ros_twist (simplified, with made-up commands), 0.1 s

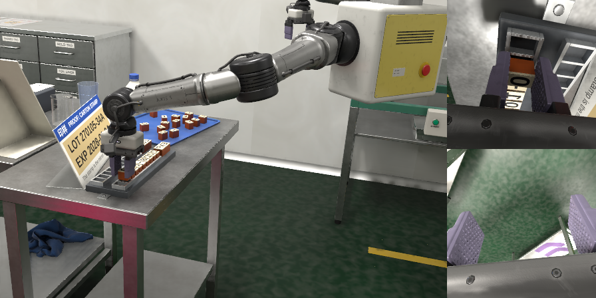R 561 -108 301, 0 0 -100, 0 -100 0, 94. L 70 825 60, 0 0 -100, 74 68 0, 26. Base. Camera -1077 1242 572, 80 -50 -35, -51 -86 5

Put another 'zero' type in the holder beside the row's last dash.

right_twist: {linear: {x: 0.000, y: 0.000, z: 0.000}, angular: {x: 0.00, y: 0.00, z: 0.00}}
right_gripper: {position: 0.094}
left_twist: {linear: {x: 0.002, y: 0.005, z: -0.033}, angular: {x: 0.00, y: 0.00, z: 0.00}}
left_gripper: {position: 0.022}
cmd_vel: {linear: {x: 0.000, y: 0.000}, angular: {z: 0.00}}
